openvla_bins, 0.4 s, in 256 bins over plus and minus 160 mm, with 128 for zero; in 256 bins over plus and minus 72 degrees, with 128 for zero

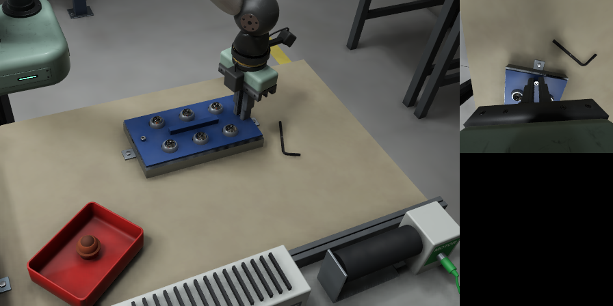R 25 -83 1076, -9 69 72, 66 58 -48, 9. Camera 751, 9 -69 -71

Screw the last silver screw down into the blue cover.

128 128 128 121 175 176 0
